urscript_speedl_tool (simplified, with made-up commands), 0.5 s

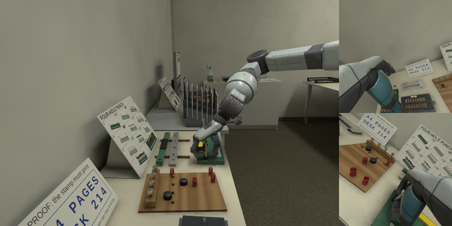R 140 451 876, -1 100 0, -100 -1 -7, 8, tips 24 38 133, 26 79 135, 9 54 92. L 111 -110 402, 0 100 0, 98 0 20, 119, tips 22 14 152, 30 -130 154, 6 -130 154. Camera 479, -1 26 96, 100 4 0

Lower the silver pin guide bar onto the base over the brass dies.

right: speedl(in_tool([0.000, 0.001, -0.057, 0.00, 0.00, 0.00]), a=5)
right: rq_move(237)
right: set_thumb([0.000, 0.000, 0.000])
right: set_index([0.000, 0.000, 0.000])
right: set_middle([0.000, 0.000, 0.000])
left: speedl(in_tool([0.000, 0.000, 0.000, 0.00, 0.00, 0.00]), a=5)
left: rq_move(0)
left: set_thumb([0.000, 0.000, 0.000])
left: set_index([0.000, 0.000, 0.000])
left: set_middle([0.000, 0.000, 0.000])
